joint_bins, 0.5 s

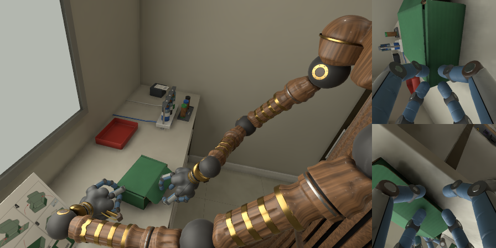R joints 41 33 -109 112 -1 -92 -13, 550 29 51, 54 -2 -84, 5 100 0, 50, tips 0 -35 179, 35 0 179, 0 35 178, -35 0 178. L joints 19 36 -18 48 70 -94 -56, 753 130 74, -4 -87 -49, -68 38 -62, 29, tips 0 24 179, 24 -1 179, 1 -24 179, -23 0 179. Torso joints 530. Base. Camera 378 618 846, 19 -81 -56, -95 -30 12

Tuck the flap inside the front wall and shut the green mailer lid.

118 132 149 153 138 99 119 65 128 128 128 128 128 128 128 128 128 127 128 129 128 128 128 128 128 128 128 18 128 128 128 127 129 128 127 129 128 128 128 128 128 128 128 128
